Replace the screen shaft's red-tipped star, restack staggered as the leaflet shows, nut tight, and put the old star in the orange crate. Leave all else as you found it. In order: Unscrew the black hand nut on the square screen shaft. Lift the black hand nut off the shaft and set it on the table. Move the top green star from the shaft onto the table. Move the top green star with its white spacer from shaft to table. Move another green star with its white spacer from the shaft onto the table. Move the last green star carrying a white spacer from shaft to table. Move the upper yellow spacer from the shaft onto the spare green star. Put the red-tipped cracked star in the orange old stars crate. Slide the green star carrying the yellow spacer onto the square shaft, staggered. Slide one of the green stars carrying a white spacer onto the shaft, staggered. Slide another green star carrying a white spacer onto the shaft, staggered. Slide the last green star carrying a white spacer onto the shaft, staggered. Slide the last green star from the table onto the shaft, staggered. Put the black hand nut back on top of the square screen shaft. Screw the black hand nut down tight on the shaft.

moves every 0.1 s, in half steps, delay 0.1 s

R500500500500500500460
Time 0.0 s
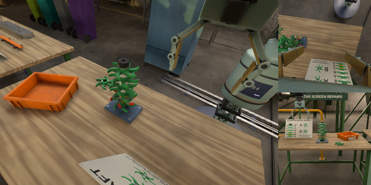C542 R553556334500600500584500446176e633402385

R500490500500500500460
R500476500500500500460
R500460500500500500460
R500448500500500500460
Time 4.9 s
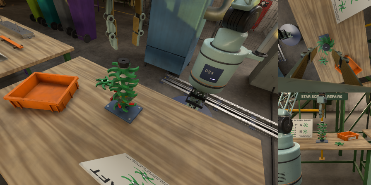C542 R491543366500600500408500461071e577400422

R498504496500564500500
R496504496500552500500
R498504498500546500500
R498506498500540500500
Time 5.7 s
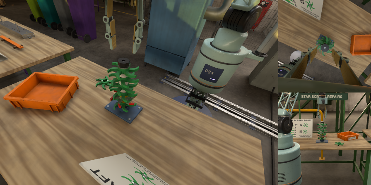C542 R490546365500600500403500525071e576402421

hold
hold
hold
hold
R498518500500496500500
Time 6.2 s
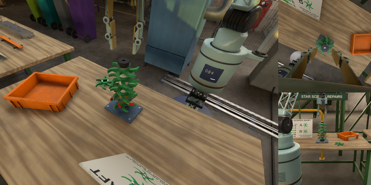C542 R490546365500600500403500524071e576401421

R498536498500490498500
R496548498500488498500
R498548498500490500500
R500542498
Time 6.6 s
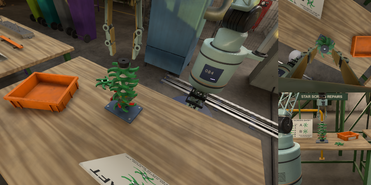C542 R490554365501600500402501518071e571405418

R500532498
R500516500
hold
hold
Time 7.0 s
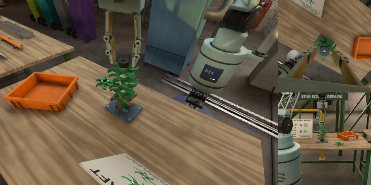C542 R490560365501600500401501517071e570407417

hold
R498500500500500500460
R500500500500500500460
R500500500500500500460
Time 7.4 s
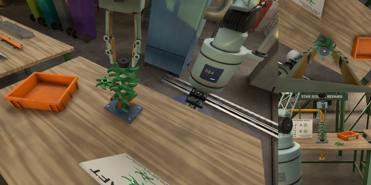C542 R490559365500600500401500517059e570406417

R500500500500500500467
hold
hold
R500500500500496500500
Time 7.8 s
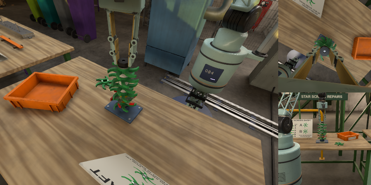C542 R490559365500600500401500517042e570406417

R500500500500484500500
R500500500500468500500
R498500500500452500500
R498500500500438500500
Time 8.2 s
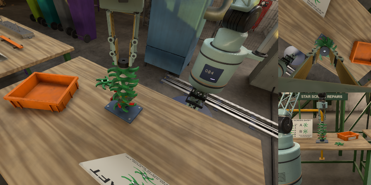C542 R490559365500600500400500494042e570406417

R498500500500428500500
R498500500500422500500
R498500500500420500500
R498500500500420500500
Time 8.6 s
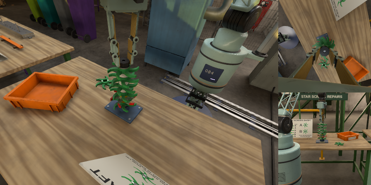C542 R490559365500600500420500440042e570406417

R498500500500418500500
R498500500500418500500
R498500500500418500500
R498498500500418500500
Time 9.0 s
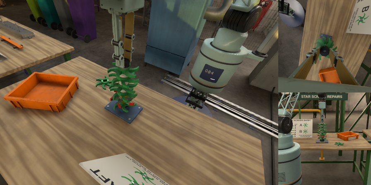C542 R490559365500600500471500404042e570406417

R498498500500420500500
R496498500500420500500
R496498500500418500500
R496498498500418500500
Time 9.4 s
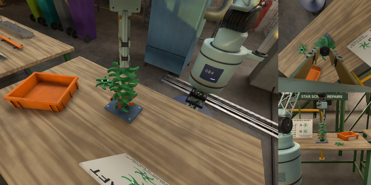C542 R490559365500600500532500405042e570406417

R498498498500420500500
R498498498500420500500
R498498498500420500500
R498498498500420500500
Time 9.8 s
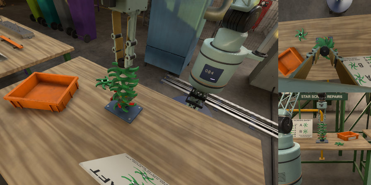C542 R490559365500600500582500442042e570406417

R498498498500422500500
R498498498500422500500
R498498498500422500500
R498498498500422500500
